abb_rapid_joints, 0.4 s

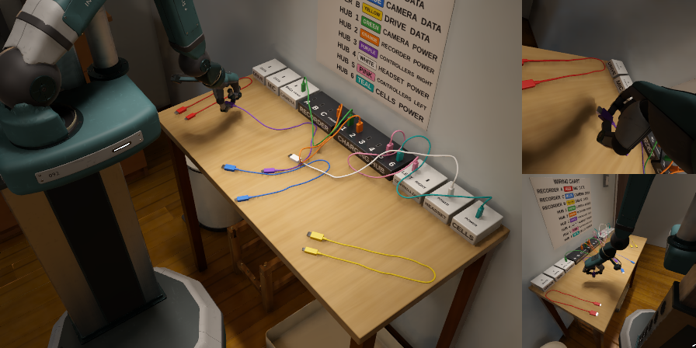R joints -107 51 118 -27 -14, -92 482 60, 13 8 -99, -47 88 1, 5, tips 17 33 106, 18 60 107, 6 45 63. Torso joints 699. Base. Camera 950 -65 897, -63 38 -68, 55 83 -5
MoveAbsJ [-106.8,50.5,118.5,-27.1,-14.1], vmax, fine, tool0;
g_MoveTo 5.2;
Set_thumb [17.2,32.6,106.2];
Set_index [18.4,60.5,107.4];
Set_middle [6.4,45.2,62.6];
Set_torso [698.6];
Set_base [0.0,0.0,0.0];

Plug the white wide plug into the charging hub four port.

MoveAbsJ [-103.4,52.7,120.3,-30.5,-5.4], vmax, fine, tool0;
g_MoveTo 0.0;
Set_thumb [17.1,35.7,105.0];
Set_index [19.1,56.4,105.4];
Set_middle [6.4,44.4,63.0];
Set_base [-0.1,0.0,0.0];
